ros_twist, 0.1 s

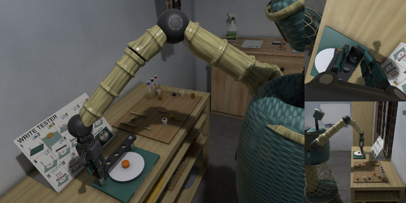R 694 253 122, 0 0 -100, 98 22 0, 44. Base. Camera 105 595 794, 51 -68 -53, -84 -52 -13

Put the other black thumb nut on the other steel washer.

twist: {linear: {x: 0.004, y: -0.003, z: 0.023}, angular: {x: 0.00, y: 0.00, z: 0.00}}
gripper: {position: 0.044}
cmd_vel: {linear: {x: 0.000, y: 0.000}, angular: {z: 0.00}}
